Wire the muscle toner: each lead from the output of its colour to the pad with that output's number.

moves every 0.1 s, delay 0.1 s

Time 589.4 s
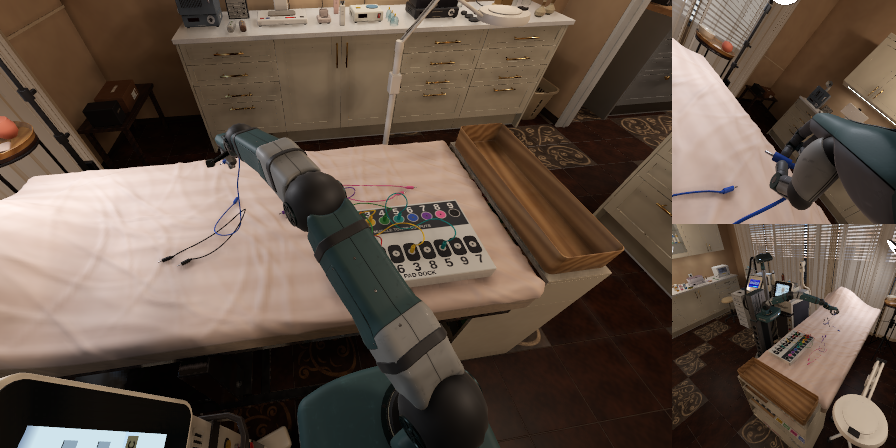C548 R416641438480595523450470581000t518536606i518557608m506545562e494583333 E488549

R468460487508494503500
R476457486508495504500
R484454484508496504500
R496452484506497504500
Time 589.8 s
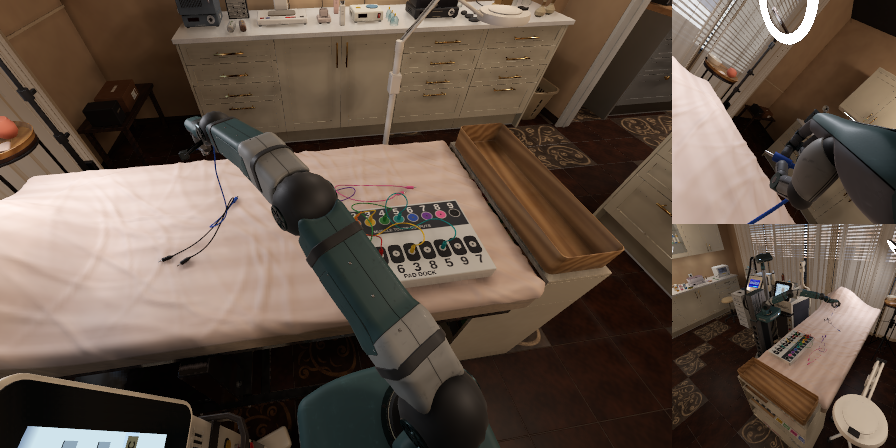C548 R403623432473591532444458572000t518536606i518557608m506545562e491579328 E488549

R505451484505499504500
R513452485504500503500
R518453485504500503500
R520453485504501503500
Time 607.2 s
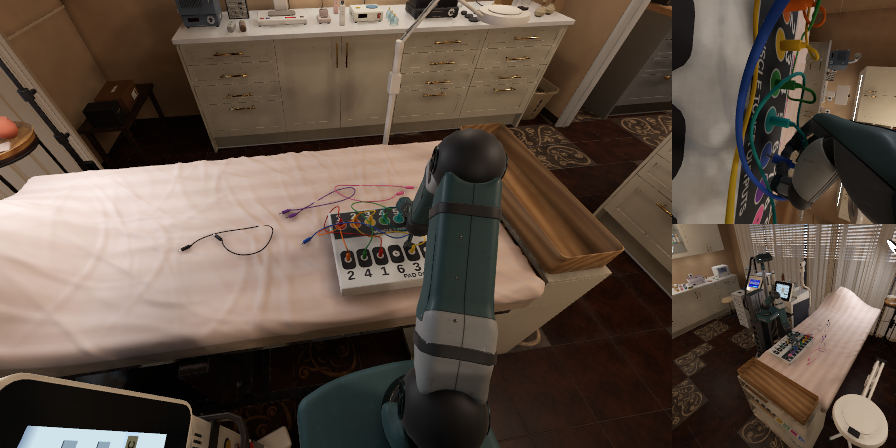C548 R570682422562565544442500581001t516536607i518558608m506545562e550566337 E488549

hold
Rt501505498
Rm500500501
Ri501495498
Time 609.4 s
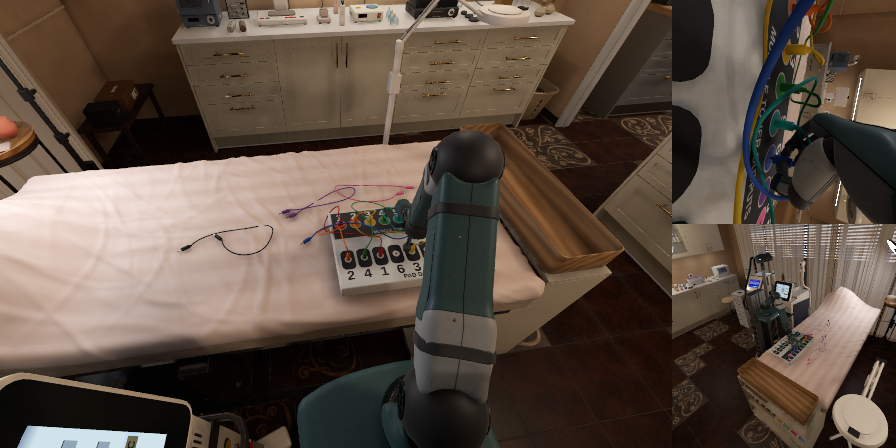C548 R570683421562565544442500581002t517535606i518560608m506543570e550567337 E488549

R502492501494507511500t500496501i499504500m500500503
R502492502493509512500t500499500i499500500m500500501
R502493502492510513500i500499500
R502494501493510513500m500501500
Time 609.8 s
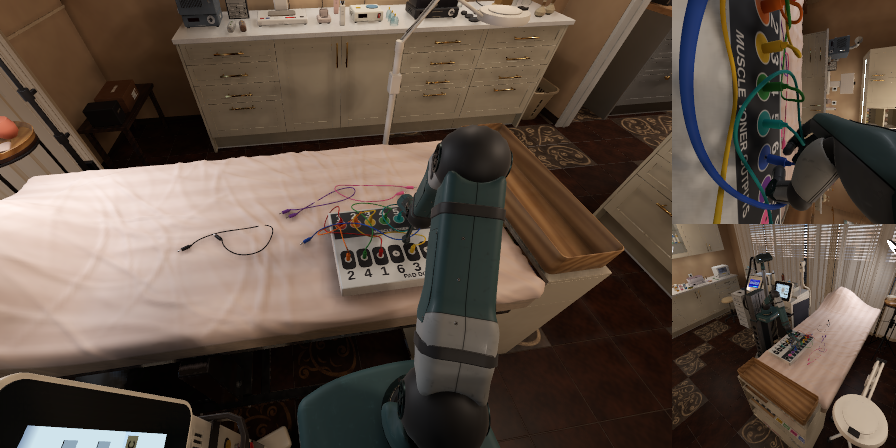C548 R570681421555577533450499586010t518529607i517565608m506543575e550564335 E488549

R502494501494511512500t500501500
R502496501495511512500
R501497501495512512500
R500498500496512512500m499500500
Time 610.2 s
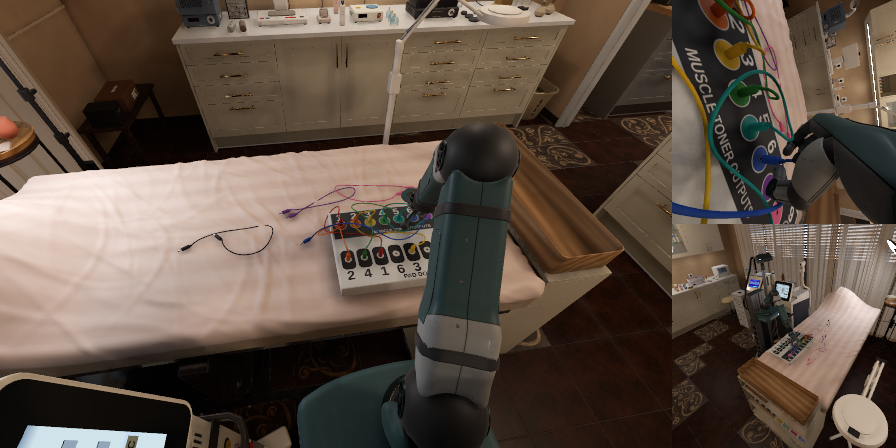C548 R570679421544588517464500593009t518530607i518565608m506544574e551562333 E488549

R500498500497513512500
R501499500498513512500
R501499501498513511500
R500500500498513511500
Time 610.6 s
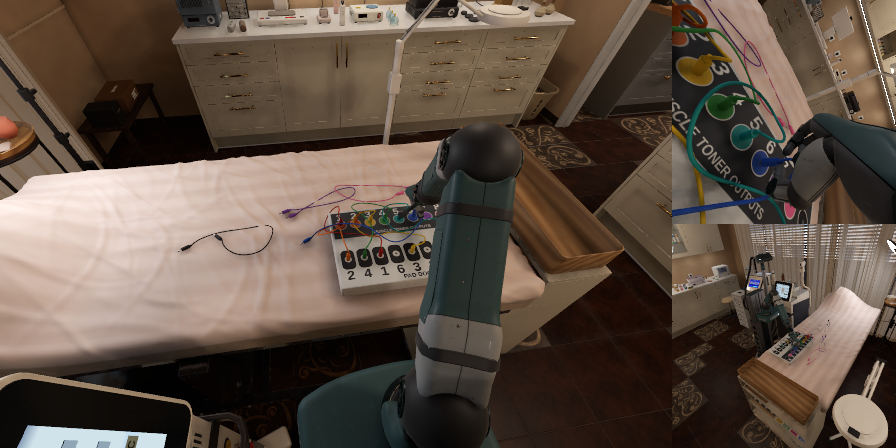C548 R570679421529595505483500599009t518530607i518564608m506544574e551562333 E488549

R500500500499514511500
R501500500500514511500
R501500499501514510500m501500500
R501500499501513510500
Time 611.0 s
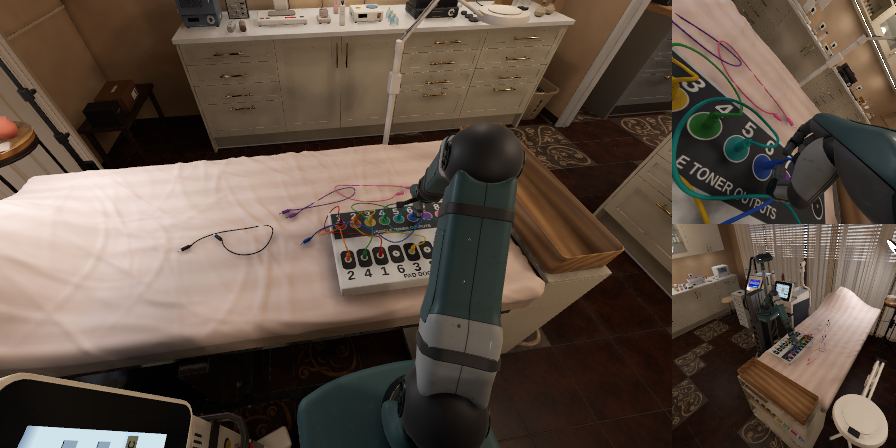C548 R570679421514599499504500600009t518530607i518564608m506544574e552562333 E488549

R500499499501511508500
R500500500501509506500
R500500500501505504500
hold
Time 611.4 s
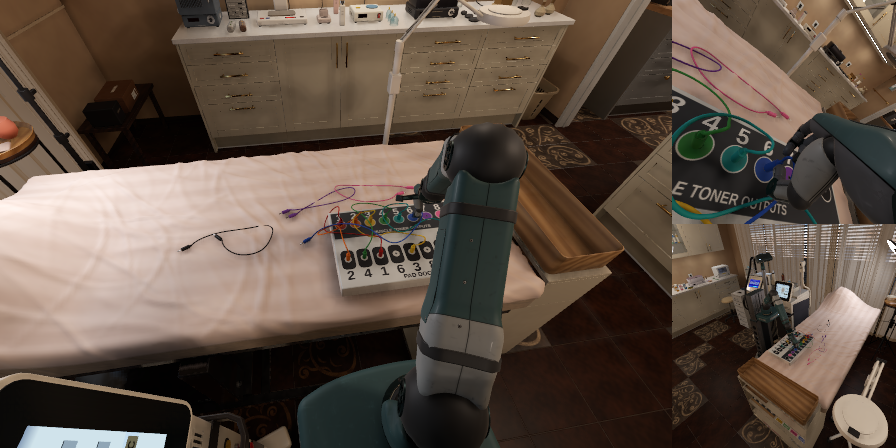C548 R569679420501600500521500598009t518530607i518564608m507544574e553562333 E488549

R500500500500500500500
hold
Rt500505500i501495500
hold
R501501500i501495500
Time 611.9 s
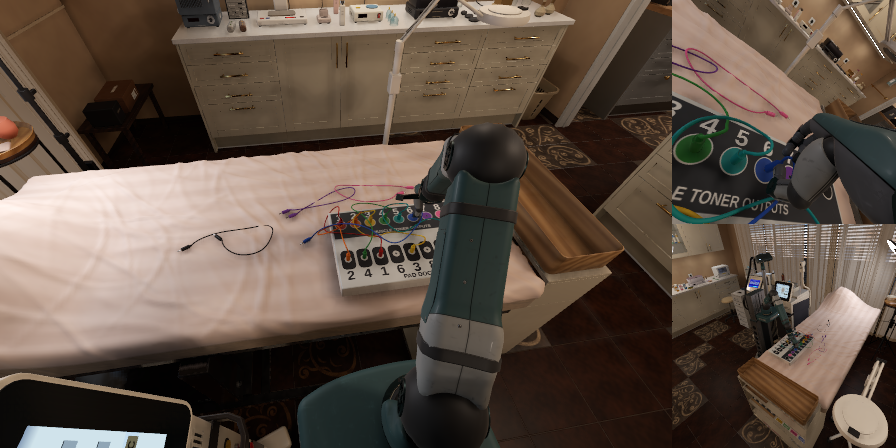C548 R569679420500600500522500597004t518533607i518561608m507544574e553562333 E488549

Ri500495500
R501501500i500495500
Rt499501500i500495500
R500501500t500502500i501495500
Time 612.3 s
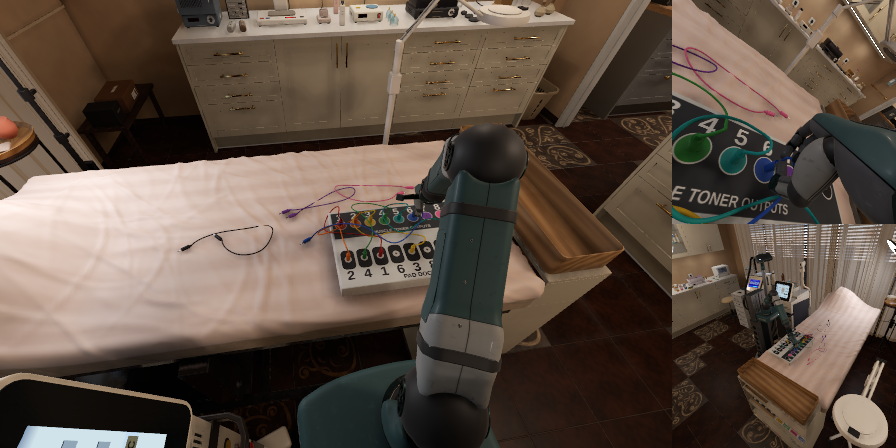C548 R570679421500600500522500597000t518535607i518557608m507544574e553562333 E488549

R499503500t500503500i501495500
R499504499t500499499i501495499
R499505500i500499499
R499506500t500503498i500497498m500500499
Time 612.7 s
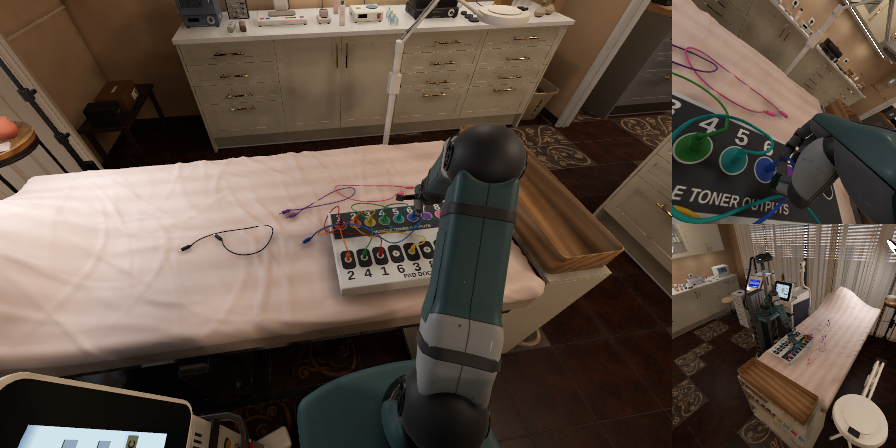C548 R570679421500600500522500597000t517535607i519552608m507544574e553562333 E488549

R499507500m500500498
R499507500t501505499i501497499
R499507500t501505498i501496498m500500498
R500508499t501506498i501495498
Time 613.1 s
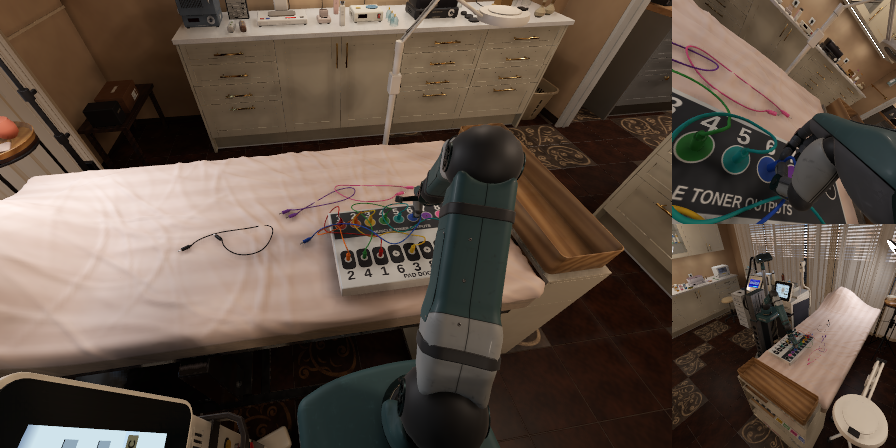C548 R569681421500600500522500597000t517535606i519553607m507544572e553563334 E488549

R500509499t501507498m500500498
R500510499i501494498
Rt501508497i501493497
R500507499
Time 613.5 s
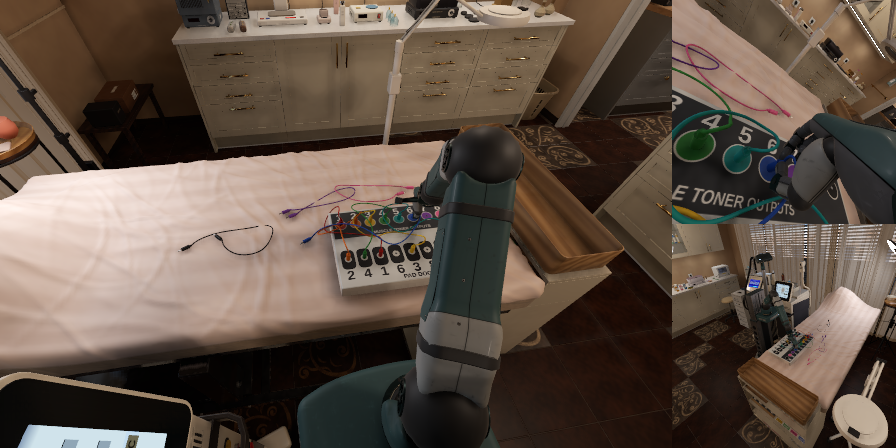C548 R569682421500600500522500597000t517535606i520553607m507544570e553564334 E488549

hold
Rt501509496i501491496m500500498
hold
R500504499t501505498i500497498m499500500
R500502500500500500500t500496501i499507500m500500503
R500501500t500489501i498515501m500500505
Rt499488502i497517501m500500505
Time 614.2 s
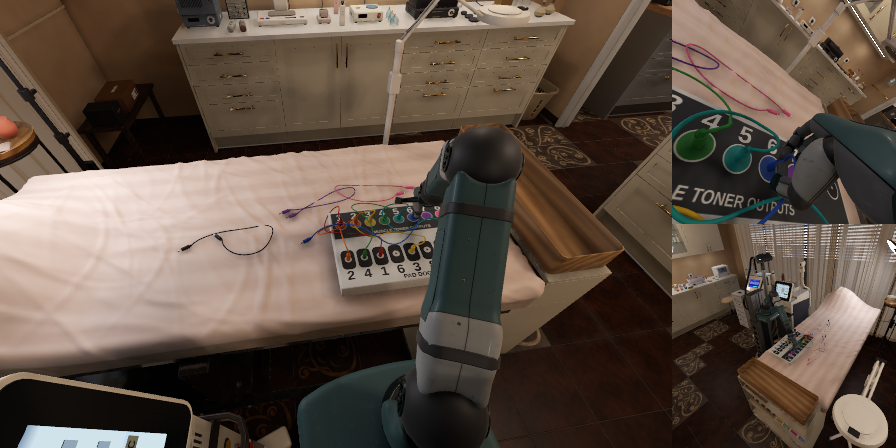C548 R569682421500600500522500597000t517535605i520554607m506544570e553564334 E488549

Rt500490502i498511500
R500499500t500496500
R500497500t500499499
R500495500
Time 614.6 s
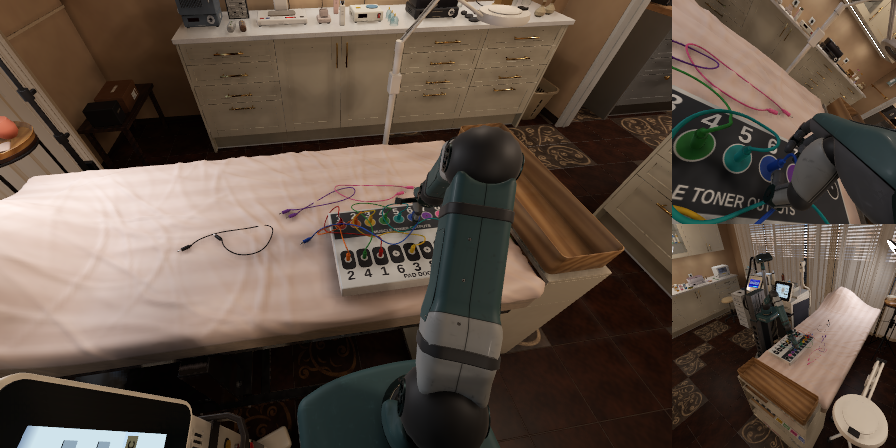C548 R569682421500600500522500597019t517523607i517570607m506544575e553564334 E488549

R500490500
R499485500
R496481499
R491477498500500501500
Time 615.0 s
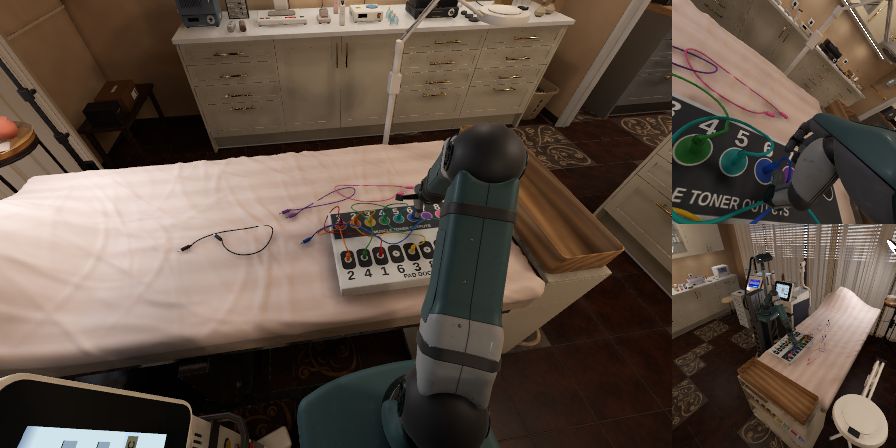C548 R569677421500600501522499597019t517523606i517570607m506544575e552560331 E488549

R483472497500499502500
R474469495500498502500
R462478493500497502500
R453489492500495503500
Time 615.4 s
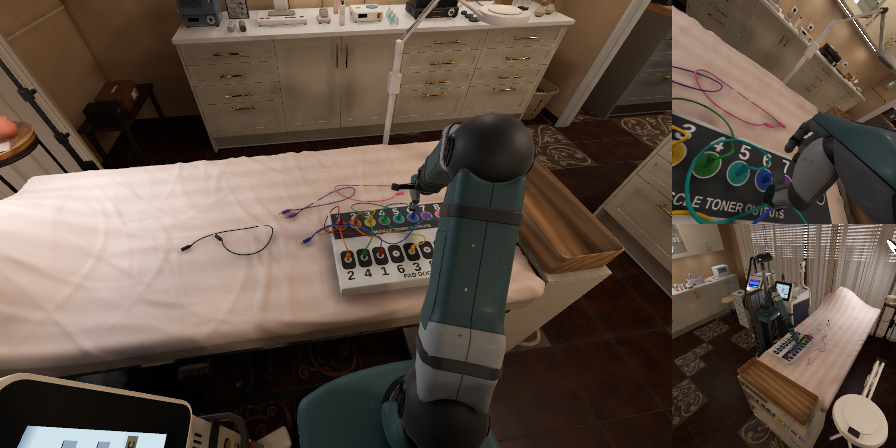C548 R562666419498600501521500598019t517523606i517570607m506544575e549554326 E488549

R448497491500494503500
R447499490501494503500
R447500490500494503500
R447500491500493503500
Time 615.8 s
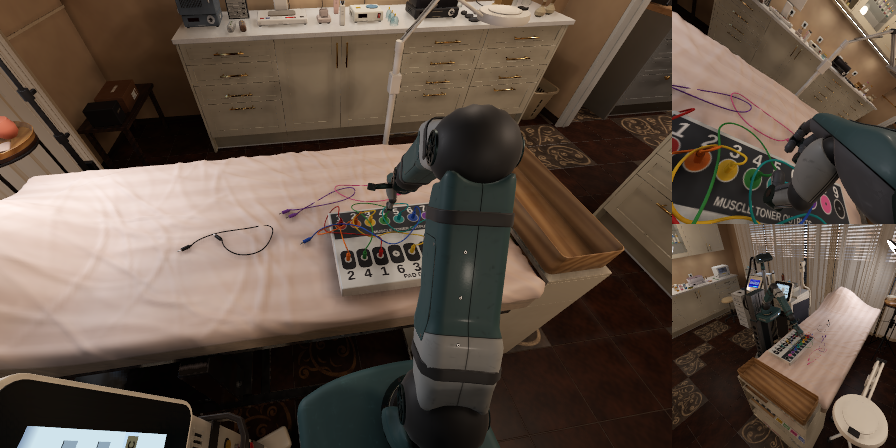C548 R541664415494600501513499599019t517523606i517570607m506544575e541550322 E488549

R447501491500493503500
R447501490500493503500
R446500490500493503500
R446500490500493503500
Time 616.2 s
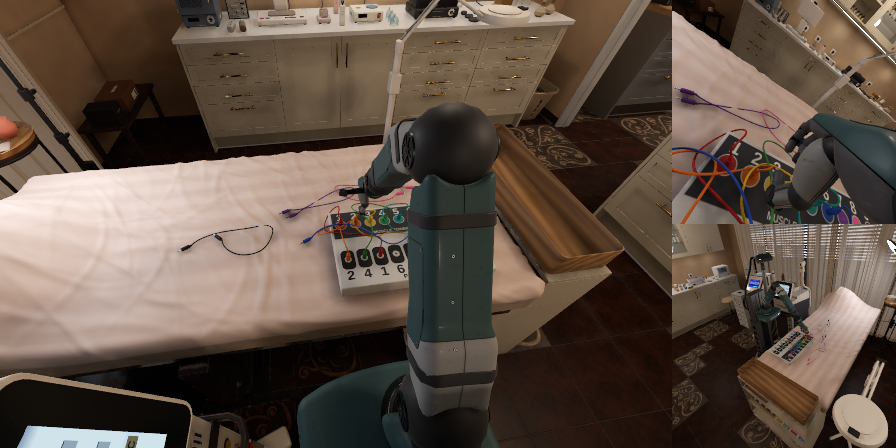C548 R519664411490600501503500600019t517523606i517570607m506544575e533549320 E488549

R446500490500493503500
R448502490500493503500
R450510490499494503500
R455521491499495503500
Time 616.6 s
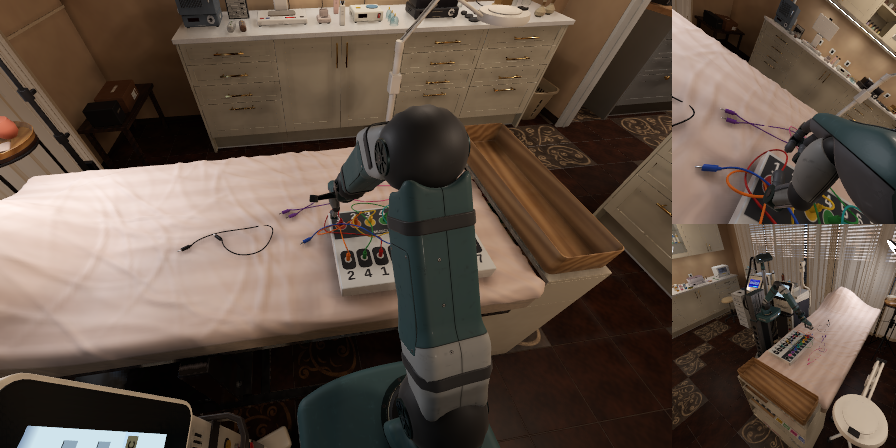C548 R497664407486599499492499600019t517523606i517570607m506544575e525549319 E488549

R468534494500496502500
R481544496
R489545498500499501500
R492540498
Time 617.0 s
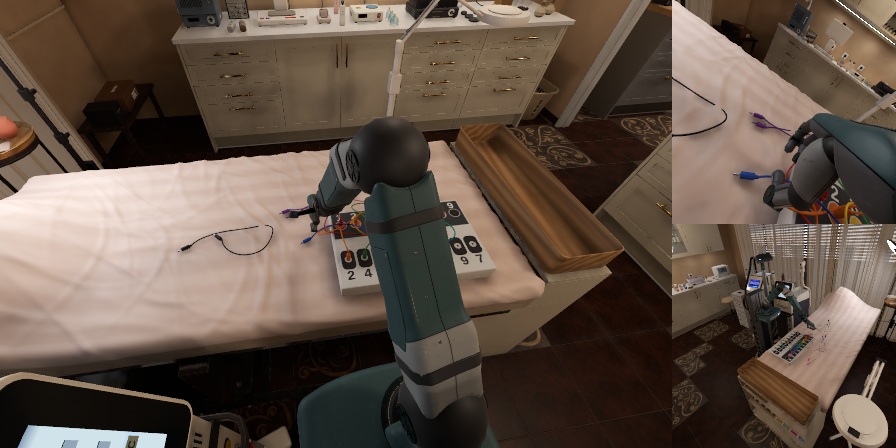C548 R483678404484599498486500599019t517523606i517570607m506544575e518557326 E488549

R495531498500500501500
R497522499
R498512500
hold
